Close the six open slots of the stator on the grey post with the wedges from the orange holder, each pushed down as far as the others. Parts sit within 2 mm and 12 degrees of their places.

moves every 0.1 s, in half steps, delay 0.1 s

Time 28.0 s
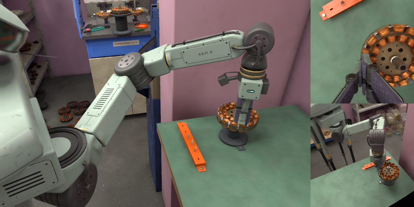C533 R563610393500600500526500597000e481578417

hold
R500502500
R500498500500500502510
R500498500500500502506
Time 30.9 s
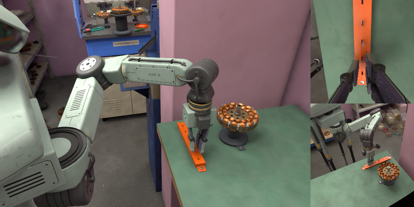C533 R529630387500600500598500518012e448584426

R500502500
hold
R500500500
R500492500
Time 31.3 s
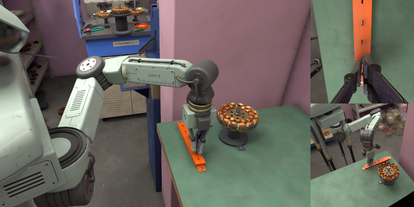C533 R529630387500600500598500518002e448585426

R502478500
R504456499500504500500
R510436503500508500500e513470490
R529420508500518500500e530464486
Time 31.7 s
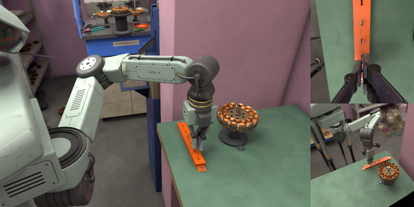C533 R530622388500600500599500515001e450581425

R552410514500526500500e554462481
R577416518500532500500e578466476
R594426522500534500500
R610442526502536500500
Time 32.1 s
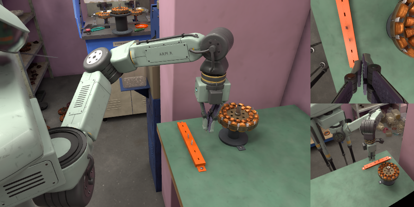C533 R541606391500600499600500497001e464575421

R617460530502536500500e606488460
R617480530502534498500e601496457
R610494528502534498500e595500454
R596510524504534498500e579508458
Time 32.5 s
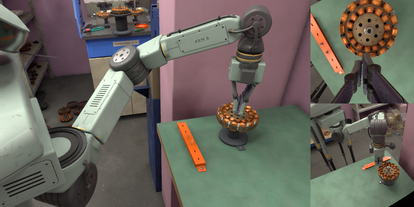C533 R567599397499600499595501469001e486574412

R573520519504530498500e558512468
R544524513502522498500e532514484
R523524509502514498500
hold
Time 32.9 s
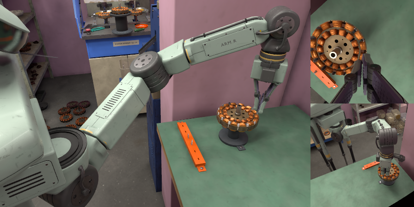C533 R578602400499600500589500454001e495576407

R502506502500502500500
hold
hold
R500504500
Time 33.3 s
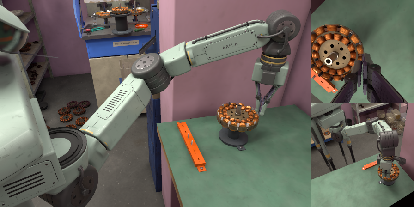C533 R578603400500600500588500453001e495576407

R500508500
R500514500
R500520500
R500520500
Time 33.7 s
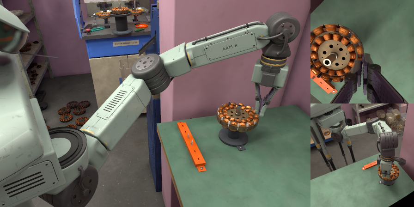C533 R578606400500600500588500453001e495578408

R500518500
R500514500
R500512500
hold
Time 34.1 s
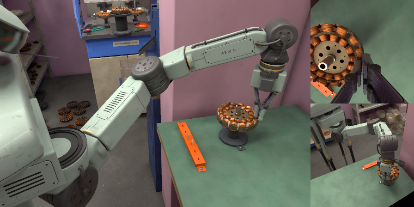C533 R578609400500600500588500453001e494579409

hold
hold
R502502500500500500510
R502500500500500500506
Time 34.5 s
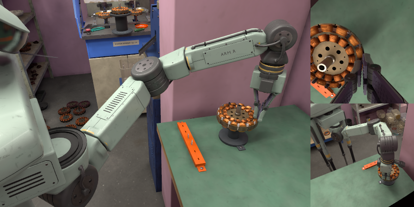C533 R578609400500600500588500453001e494580409

R500494500
R500488500
R500486498
R500490498
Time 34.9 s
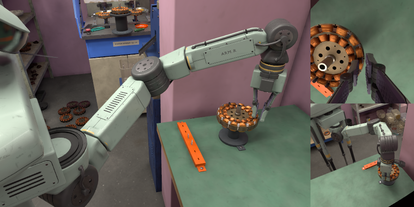C533 R579608400500600500588500453012e495579409

hold
hold
R500500502500500500488
hold
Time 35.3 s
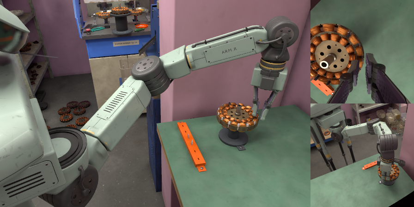C533 R578607400500600500588500453012e495579408

R500500500
hold
hold
hold
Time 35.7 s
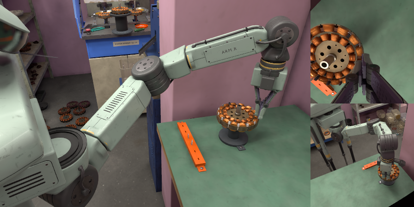C533 R578607400500600500588500453000e495579408

R500504500
R500512500
R500518500
R500518500
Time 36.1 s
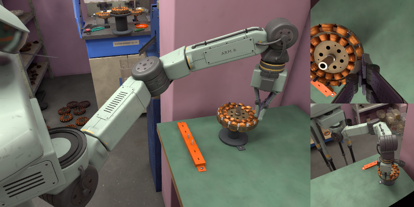C533 R578609400500600500588500453000e495580409

R500514500e494498503
Re496494501
hold
hold
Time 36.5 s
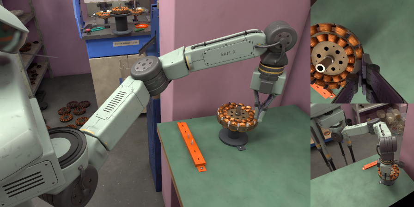C533 R578610400500600500588500453000e494579409

R500502500
R500498500500500500510
R500498500500500500506
hold
hold
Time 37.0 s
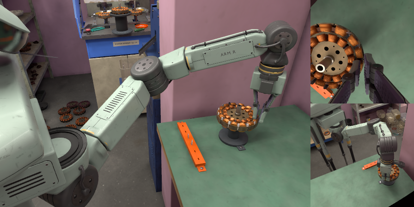C533 R578610400500600500588500453012e494579409

R500498500
R500492500
R500480500
R494464499500498500500
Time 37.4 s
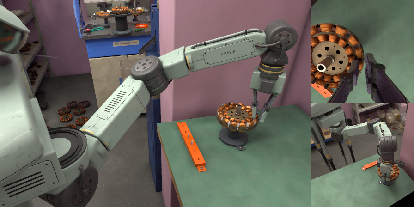C533 R578608400500600500588500453012e494578409

R484450498500492500500
R457446497500486500500
R429450495500480500500e442472523
R401472494500474500500e412480541
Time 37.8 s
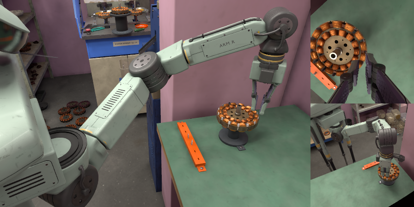C533 R570598399500600500592500461012e488573410

R384496493500470500500e395494550
R380524491498468502500e389512550
R388540490498470502500e392518542
R394558491498470502500e396528537
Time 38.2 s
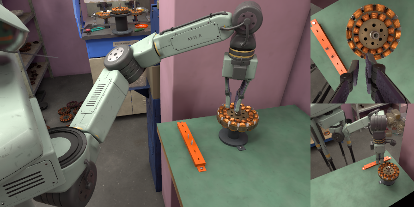C533 R549599397501600501598499479012e466574420

R404572492498468502500e401532531
R421584494496468502500e416534523
R439588496498468502500
R461580497498472502500
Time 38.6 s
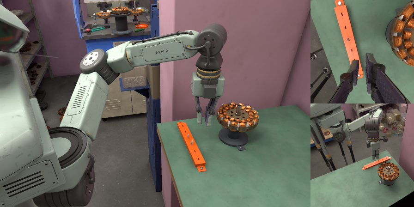C533 R531614396501600501600499501012e448581425

R480564499498476500500
R492546499498482500500
R496528501500490500500e492504501
R500514498500496500500
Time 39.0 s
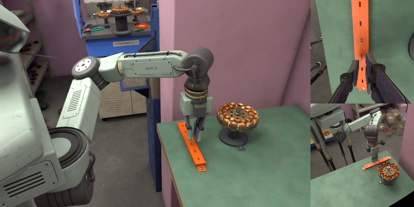C533 R527627396500600500599500517012e444585426

hold
R500500500
hold
R500500500
R500508500
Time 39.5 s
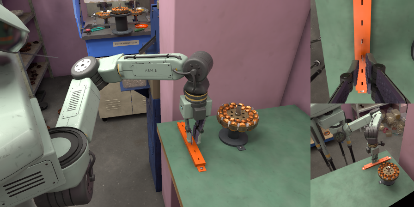C533 R527627396500600500598500518012e444585426

R500516500
R500516502
R500510502500500500488
hold
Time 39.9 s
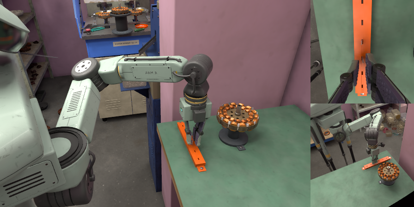C533 R527630396500600500598500518012e444587427

hold
hold
hold
hold
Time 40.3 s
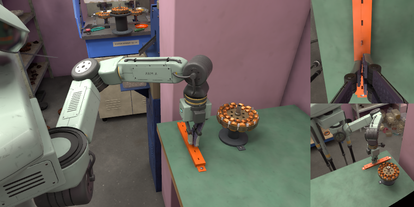C533 R527630396500600500598500518002e444587427

hold
hold
R500498500
R500492500
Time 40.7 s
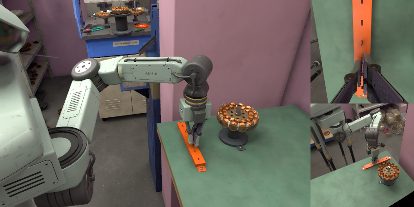C533 R527630396500600500598500518001e444587427

R500480500
R502462500500496500500
R508442503500492502500e511462489
R521422509500486502500e522452485
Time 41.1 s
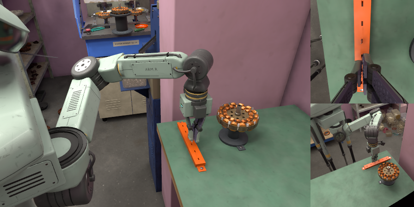C533 R528623396500600500598500521001e445583426

R538410517500480500500e536446479
R558410529500474500500e553446475
R575414537500472500500e569448471
R590424543502470500500e585456467
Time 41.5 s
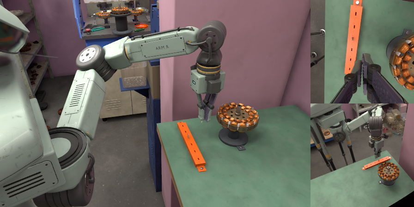C533 R539604401499600499593501537001e456572421

R601436548502468500500e594464462
R607456551502468500500e603474457
R612472554502468498500e611488454
R608496553504468498500e607504454
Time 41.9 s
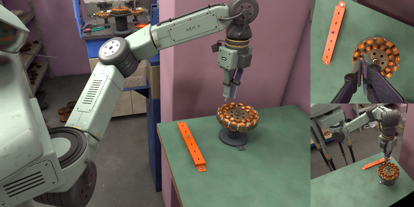C533 R561593412499600498582502557001e478566412

R597518546504470498500e595514458
R571538533504472499500
R545550522504476499500
R522544513502482498500
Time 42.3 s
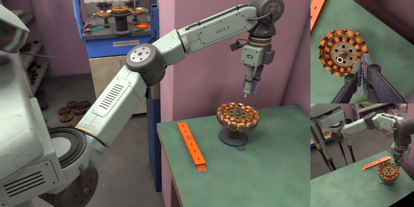C533 R576600419499600500568500573001e493570406

R509530507500488498500
R502516502
hold
hold
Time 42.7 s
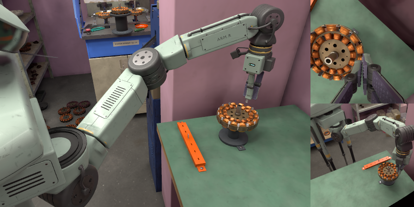C533 R577603419500600500566500576001e493572407

hold
R498504502
R498510502
R498516502
R500518500
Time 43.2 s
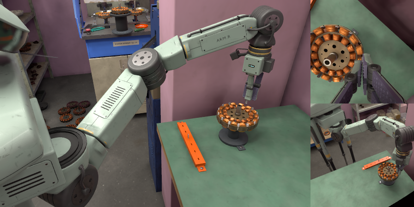C533 R577605420500600500566500575001e492573408

R500520500
R500518498
R500514500
R500510500
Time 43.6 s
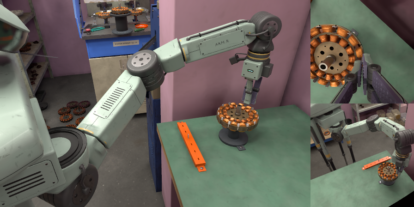C533 R577609420500600500566500576001e491575409

R500508500
hold
hold
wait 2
R500500500502500500510
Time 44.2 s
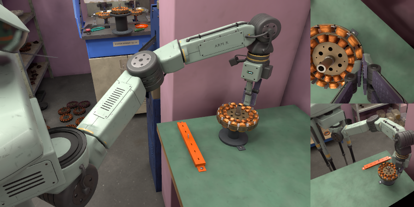C533 R577609420500600500566500575001e491575410

R500500500502500500506
R500494500e503490496
R500486502e503488492
R500486500
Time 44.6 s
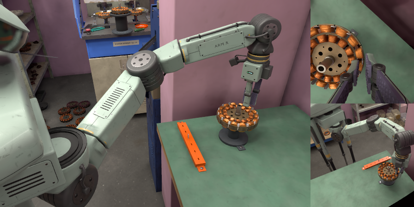C533 R577608420500600500566500576012e491574409

R500490500
hold
hold
hold
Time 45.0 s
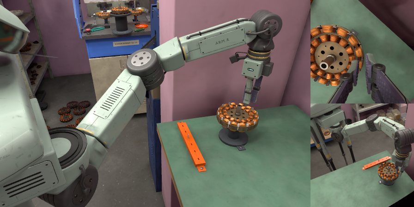C533 R577607420500600500566499575012e491573408

R500500500500500500488
hold
hold
hold
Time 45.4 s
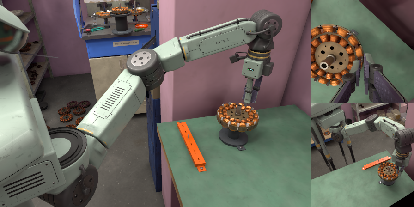C533 R577607420500600500566499575000e491573408

hold
hold
R500506500
R500514500
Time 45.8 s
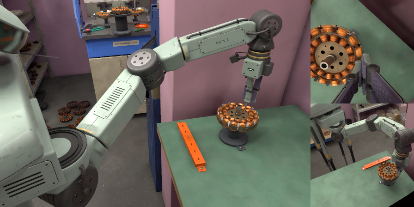C533 R577607420500600500566499575000e491573408

R500518500
R500516500
R500514500
hold
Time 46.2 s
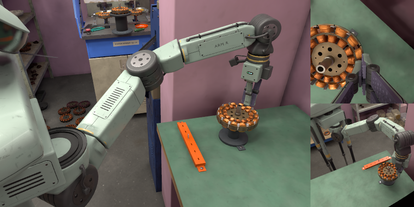C533 R577610420500600501566499575000e491575410

hold
R500502500
R500498500498500500510
R500498500498500500506
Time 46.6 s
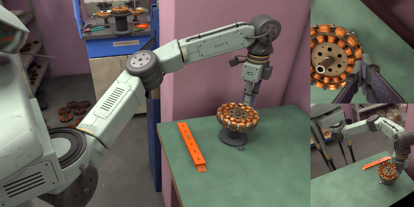C533 R577610420500600500566500575004e491575410

hold
hold
R500498500
R500490500
